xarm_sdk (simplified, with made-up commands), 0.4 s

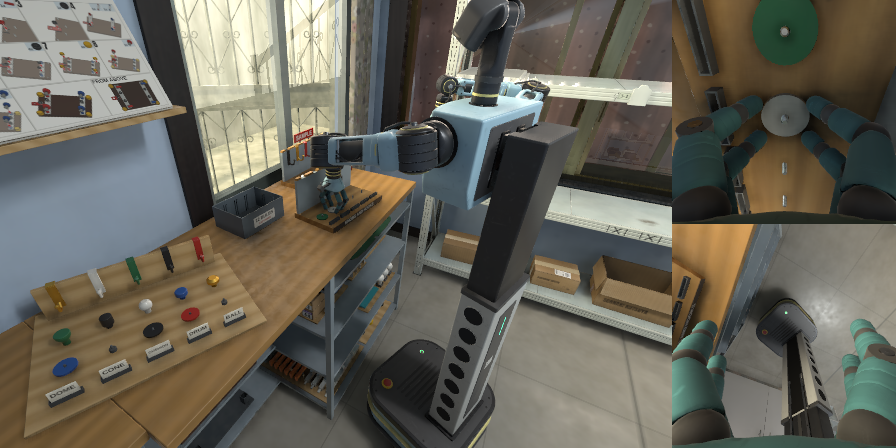R 347 -302 270, 0 0 -100, -68 -73 0, 112, tips 19 -66 131, 19 66 131, -19 66 131, -19 -66 131. L 540 77 42, -1 -1 -100, 98 19 -1, 37, tips 19 27 131, 19 -26 131, -19 -24 131, -19 25 131. Base. Camera -354 846 676, 64 -56 -52, -66 -75 0
right.set_servo_cartesian([347.3, -301.9, 270.4, -179.9, 0.2, -43.2])
right.set_gripper_position(850)
right.move_thumb(18.6, -65.9, 131.2)
right.move_index(18.6, 65.8, 131.2)
right.move_middle(-18.6, 65.7, 131.2)
right.move_ring(-18.6, -65.8, 131.2)
left.set_servo_cartesian([539.6, 76.6, 41.9, -179.6, 0.3, 101.0])
left.set_gripper_position(281)
left.move_thumb(18.7, 26.9, 130.5)
left.move_index(18.6, -26.2, 130.9)
left.move_middle(-18.6, -24.3, 130.9)
left.move_ring(-18.6, 25.2, 130.6)
base.move(0.0, 0.0, 0.0)

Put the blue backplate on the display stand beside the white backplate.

right.set_servo_cartesian([347.4, -301.9, 270.4, -180.0, 0.2, -43.2])
right.move_index(18.6, 65.7, 131.2)
right.move_ring(-18.6, -65.7, 131.2)
left.set_servo_cartesian([538.8, 103.1, 101.2, -179.7, 0.3, 97.9])
left.set_gripper_position(299)
left.move_thumb(18.7, 27.3, 131.6)
left.move_index(18.6, -27.8, 130.9)
left.move_middle(-18.6, -27.3, 130.9)
left.move_ring(-18.6, 27.2, 130.6)
